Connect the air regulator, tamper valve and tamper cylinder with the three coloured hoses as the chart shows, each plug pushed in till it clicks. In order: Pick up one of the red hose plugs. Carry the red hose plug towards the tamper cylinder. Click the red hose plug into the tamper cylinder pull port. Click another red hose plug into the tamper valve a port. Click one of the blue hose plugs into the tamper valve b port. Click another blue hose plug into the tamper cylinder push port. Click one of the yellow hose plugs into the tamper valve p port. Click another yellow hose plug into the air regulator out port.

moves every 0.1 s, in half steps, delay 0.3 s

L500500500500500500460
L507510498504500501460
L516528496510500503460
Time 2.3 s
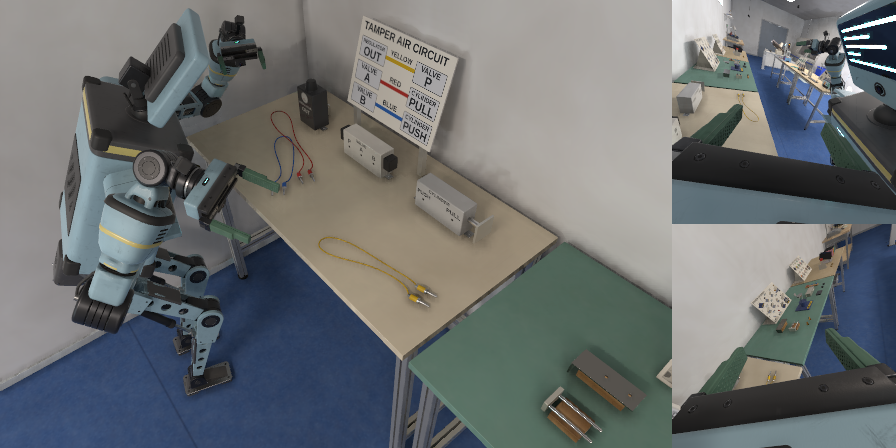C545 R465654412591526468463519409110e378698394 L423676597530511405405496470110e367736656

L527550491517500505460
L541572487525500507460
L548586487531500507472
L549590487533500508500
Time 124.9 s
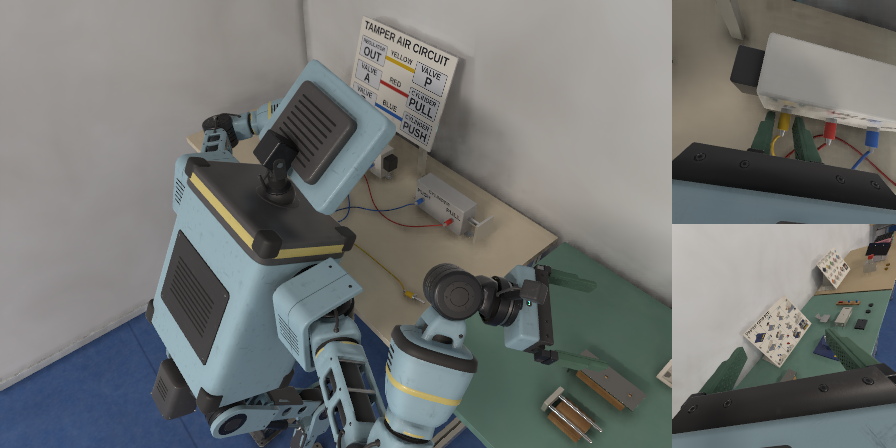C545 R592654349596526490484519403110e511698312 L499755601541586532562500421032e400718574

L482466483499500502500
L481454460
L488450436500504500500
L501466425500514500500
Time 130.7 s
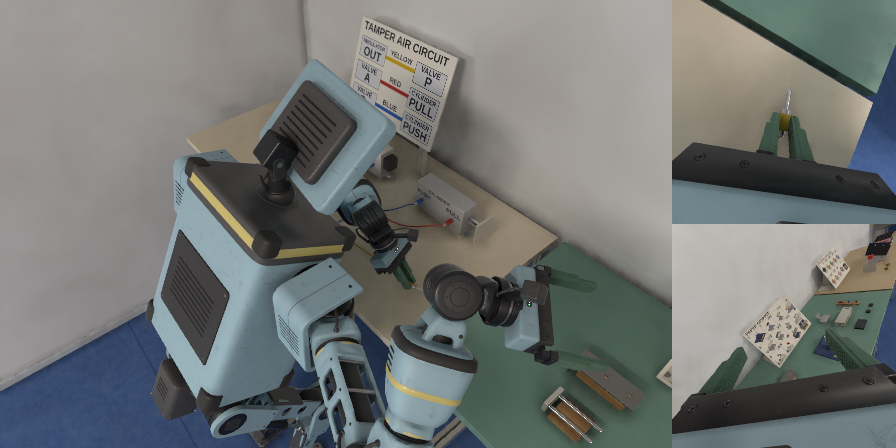C545 R592654349596526490484519403110e511698312 L540754450548582469446500416014e482727535

L450502598501494503500
L449502595502496501500
L449502595500496500500
L450502598500496500500e400496568
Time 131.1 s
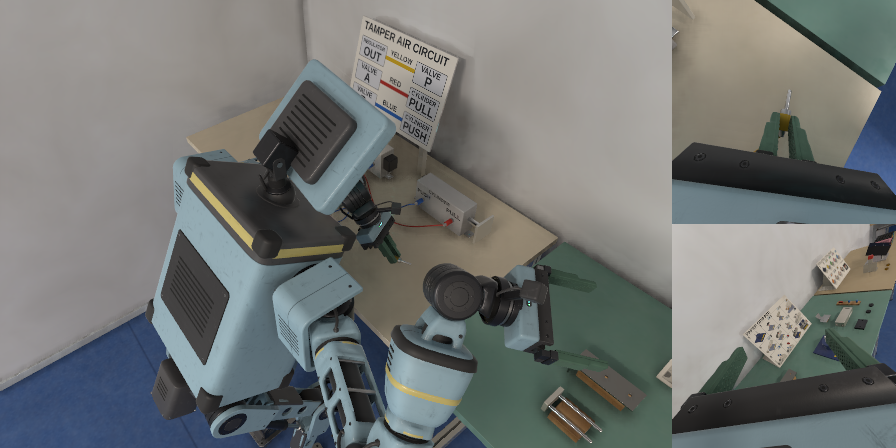C545 R592654349596526490484519403110e511698312 L529749471550582474454500411014e469726552

L450502598499494502500e395490561
L451500596499494502500
L451502596502494501500
L452502595502496501500
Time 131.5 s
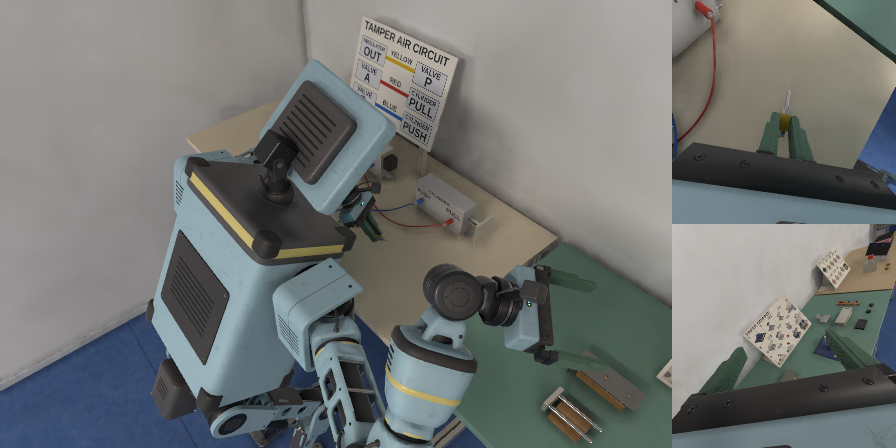C545 R592654349596526490484519403110e511698312 L520750489552582475456501410014e453726564

L451500596500496500500
L451500596500494500500
L451502596500494500500e379472508
L451500596500494500500
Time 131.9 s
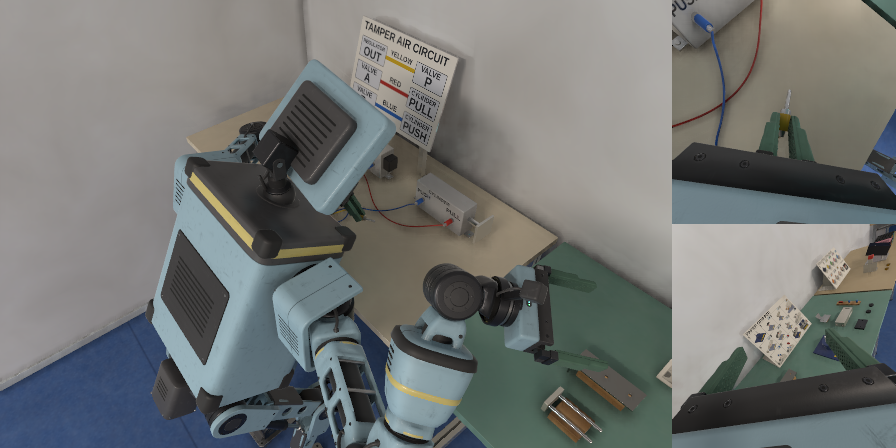C545 R592654349596526490484519403110e511698312 L509750510552582477460500409014e428724573

L450500598500494500500
L451500596500492500500
L453500597500488500500
L452502599501480503500
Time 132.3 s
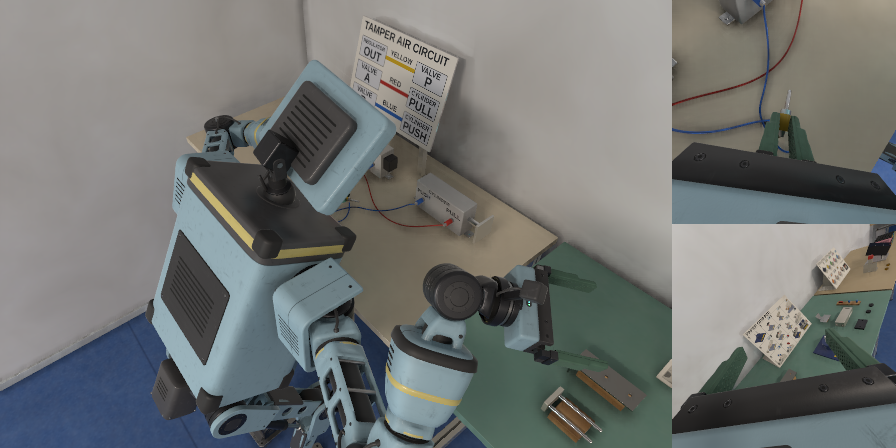C545 R592654349596526490484519403110e511698312 L497750531553582480464500407014e402719574

L452502599501472503500
L452500599500470500500
L451500601500470500500
L449502600502470501500
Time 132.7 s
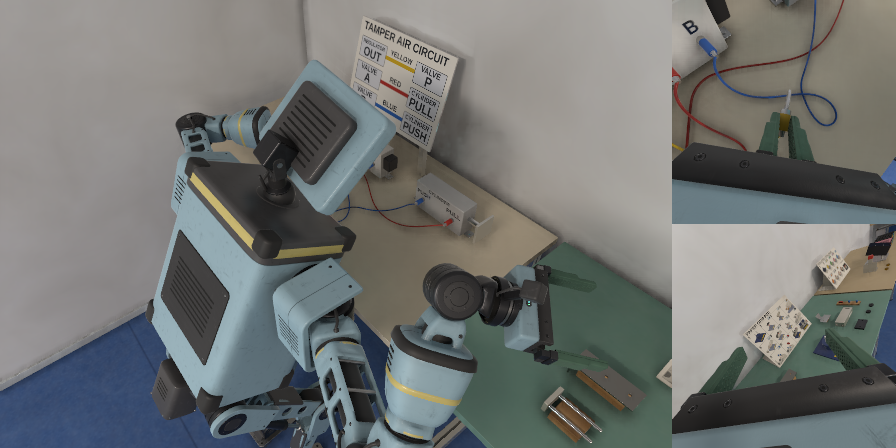C545 R592654349596526490484519403110e511698312 L487750552554583486475500403014e382713569

L451500601502470501500
L450500598500470500500
L449500600500470500500
L449502600502470501500
